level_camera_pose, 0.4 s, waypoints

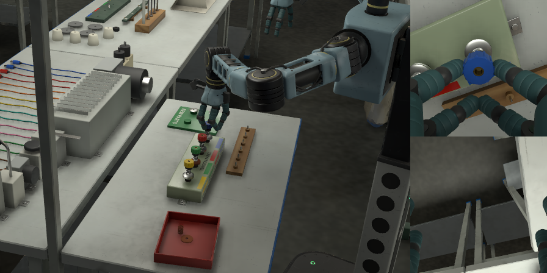R 304 696 2149, 0 100 0, -48 0 -88, 112, tips 19 -66 131, 19 66 131, -19 66 131, -19 -66 131. L 75 877 1710, 0 100 0, 58 0 81, 22, tips 19 19 131, 19 -19 131, -19 -6 127, -19 6 127. Base. Camera 981, 3 47 88, 100 -6 0
R576674787500600500452500412112t500500500i500500500m500500500r500500500 L519719678500600500558500581022t500500500i500500500m500500500r500500500 B500500500

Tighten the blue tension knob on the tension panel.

L514719676500600500598500483007t500486496i500521492m500506497r500493496
